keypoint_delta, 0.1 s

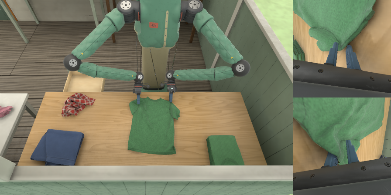R -61 1272 844, 0 67 -74, 4 -74 -67, 20. L 207 1273 865, 1 71 -71, -1 71 71, 20. Base. Camera 2116, 0 82 57, 100 -1 0

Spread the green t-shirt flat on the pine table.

R500495514501507507501501500 L500498510499503503499497497 B500500500
